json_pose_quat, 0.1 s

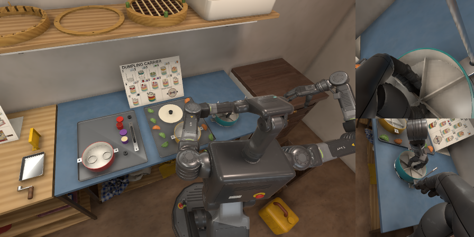R 371 -446 271, 0 0 -100, 34 94 0, 96, tips 15 -12 123, 21 106 124, 4 106 125, -13 107 122, -28 104 102. L 516 -136 37, 2 -2 -100, -97 -22 -1, 25, tips 14 -24 125, 23 -63 126, 6 -65 126, -10 -43 56, -22 -42 51. Base. Camera -262 324 985, 62 -10 -78, -9 -99 5
{"right": {"position": [0.371, -0.446, 0.271], "rotation": [0.000, -0.174, -0.985, -0.001], "gripper": 0.096, "thumb": [0.015, -0.012, 0.123], "index": [0.021, 0.106, 0.124], "middle": [0.004, 0.106, 0.125], "ring": [-0.013, 0.107, 0.122], "little": [-0.028, 0.104, 0.102]}, "left": {"position": [0.516, -0.136, 0.037], "rotation": [0.001, 0.782, -0.623, 0.011], "gripper": 0.025, "thumb": [0.014, -0.024, 0.125], "index": [0.023, -0.063, 0.126], "middle": [0.006, -0.065, 0.126], "ring": [-0.010, -0.043, 0.056], "little": [-0.022, -0.042, 0.051]}, "base": [0.000, 0.000, 0.000]}

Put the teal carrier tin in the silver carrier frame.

{"right": {"rotation": [0.000, -0.174, -0.985, 0.000]}, "left": {"position": [0.516, -0.136, 0.034], "gripper": 0.010, "thumb": [0.016, -0.047, 0.118], "index": [0.023, -0.054, 0.123], "middle": [0.005, -0.052, 0.121], "ring": [-0.011, -0.042, 0.056]}}
